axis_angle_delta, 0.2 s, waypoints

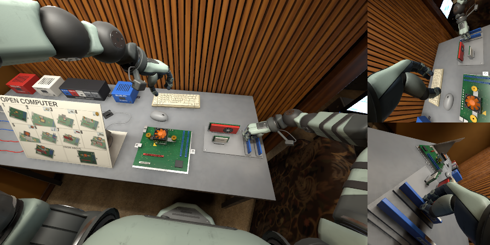R 499 -260 42, 0 10 -99, -1 99 10, 0, tips 13 31 104, 20 43 106, 5 44 104, -9 34 52. L 464 119 342, 4 0 -100, -78 63 -4, 32, tips 13 -17 104, 20 -62 105, 5 -62 105, -8 -34 55. Base. Head 7 54. Camera 127 8 650, 58 7 -81, 12 -99 0

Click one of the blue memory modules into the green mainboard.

right position: -2.2 1.7 8.3; rotation: -0.13 -0.04 -0.99 0.5; thumb: 0.9 4.5 -3.6; index: -0.8 -2.6 -1.7; middle: -0.2 -2.1 -1.5; ring: 0.0 0.1 -0.4
left position: 0.0 0.1 0.0; gripper: 3.2; thumb: 0.0 0.0 0.0; index: 0.0 -0.1 0.0; middle: -0.1 -0.1 -0.1; ring: 0.0 0.0 0.0
base: 0.0 0.0 0.0
